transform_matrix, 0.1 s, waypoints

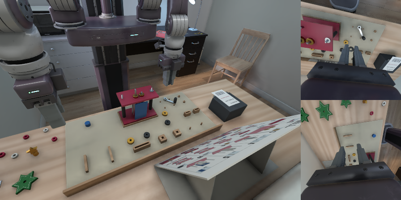R 512 -273 235, 0 0 -100, -100 -2 0, 37. L 398 130 166, 0 1 -100, 2 100 1, 17. Base. Camera 815 -184 497, -67 37 -65, 44 90 5
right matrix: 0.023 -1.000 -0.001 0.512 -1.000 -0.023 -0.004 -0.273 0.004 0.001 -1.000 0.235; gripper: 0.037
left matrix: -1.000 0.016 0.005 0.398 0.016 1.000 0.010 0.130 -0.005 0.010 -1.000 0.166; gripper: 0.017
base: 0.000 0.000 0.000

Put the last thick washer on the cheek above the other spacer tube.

right matrix: 0.023 -1.000 0.000 0.511 -1.000 -0.023 -0.004 -0.273 0.003 0.000 -1.000 0.235
left matrix: -1.000 0.020 -0.002 0.393 0.020 1.000 0.000 0.054 0.002 0.000 -1.000 0.186; gripper: 0.000
base: 0.000 0.000 0.001
